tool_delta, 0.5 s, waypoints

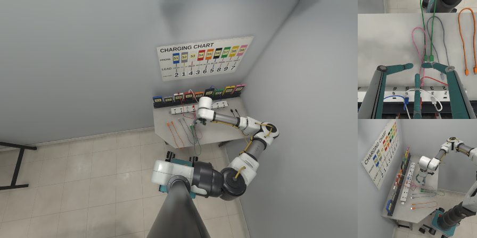R 153 1000 367, 0 100 0, -93 0 37, 29, tips 0 -20 200, 18 10 200, -18 10 200. Base. Camera 1079, 0 93 36, 100 0 0

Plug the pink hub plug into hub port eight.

R498522514499500547495t500502500i498499500m502499500 B500500500
